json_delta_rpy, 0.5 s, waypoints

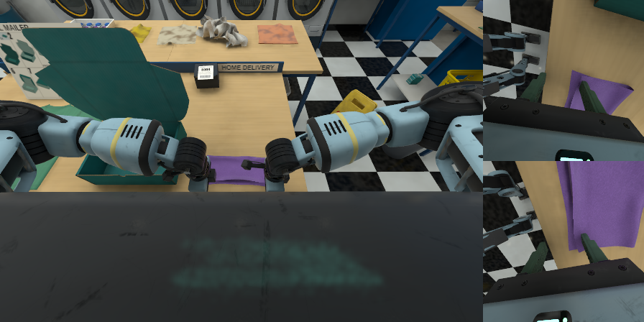R 334 -96 18, 0 1 -100, 100 -1 0, 66. L 338 124 19, 0 1 -100, 100 -1 0, 66. Base. Head 0 60. Camera 131 0 561, 50 0 -87, 0 -100 0

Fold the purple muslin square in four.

{"right": {"position": {"x": -16.8, "y": 0.2, "z": 7.5}, "rotation": {"roll": 0.0, "pitch": -0.2, "yaw": 0.1}, "grip": 0.57}, "left": {"position": {"x": -17.3, "y": 0.4, "z": 7.5}, "grip": 0.56}, "base": {"forward": 0.0, "left": 0.1, "turn_left": 0.0}}
